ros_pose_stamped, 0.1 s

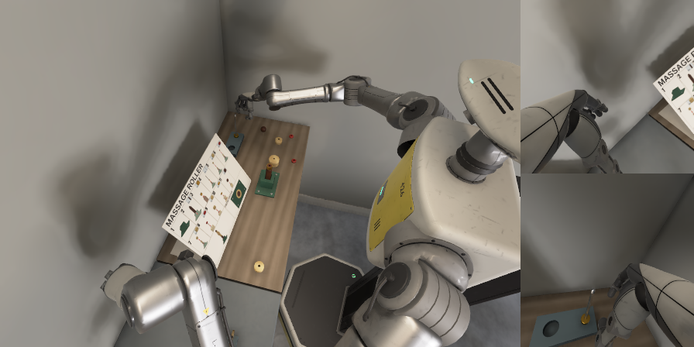R 743 -440 153, 12 29 -95, 91 -42 -1, 25, tips 15 21 122, 17 78 123, 6 47 80, -11 44 72. L 582 397 340, 0 0 -100, -100 0 0, 104, tips 9 10 133, 25 -112 135, 7 -113 135, -11 -113 131. Base. Camera 304 431 982, 21 -56 -80, -92 -40 4
right_pose: {position: {x: 0.7434, y: -0.4403, z: 0.1527}, orientation: {x: -0.831, y: -0.533, z: -0.132, w: 0.088}}
right_gripper: {position: 0.0248}
right_thumb: {thumb_x: 0.0148, thumb_y: 0.0212, thumb_z: 0.1223}
right_index: {index_x: 0.0170, index_y: 0.0778, index_z: 0.1232}
right_middle: {middle_x: 0.0064, middle_y: 0.0467, middle_z: 0.0802}
right_ring: {ring_x: -0.0107, ring_y: 0.0435, ring_z: 0.0716}
left_pose: {position: {x: 0.5822, y: 0.3972, z: 0.3397}, orientation: {x: 0.707, y: -0.707, z: -0.001, w: 0.001}}
left_gripper: {position: 0.1037}
left_thumb: {thumb_x: 0.0088, thumb_y: 0.0099, thumb_z: 0.1331}
left_index: {index_x: 0.0249, index_y: -0.1125, index_z: 0.1348}
left_middle: {middle_x: 0.0065, middle_y: -0.1126, middle_z: 0.1353}
left_ring: {ring_x: -0.0113, ring_y: -0.1132, ring_z: 0.1313}
base: {forward: 0.0000, left: 0.0000, turn_left: 0.000}

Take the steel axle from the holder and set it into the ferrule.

right_pose: {position: {x: 0.7498, y: -0.4444, z: 0.1157}, orientation: {x: -0.846, y: -0.503, z: -0.151, w: 0.090}}
right_gripper: {position: 0.0234}
right_thumb: {thumb_x: 0.0148, thumb_y: 0.0232, thumb_z: 0.1223}
right_index: {index_x: 0.0170, index_y: 0.0787, index_z: 0.1232}
right_middle: {middle_x: 0.0064, middle_y: 0.0465, middle_z: 0.0803}
right_ring: {ring_x: -0.0107, ring_y: 0.0435, ring_z: 0.0722}
left_pose: {position: {x: 0.5820, y: 0.3972, z: 0.3397}, orientation: {x: 0.707, y: -0.707, z: 0.000, w: 0.002}}
base: {forward: 0.0001, left: 0.0000, turn_left: 0.000}
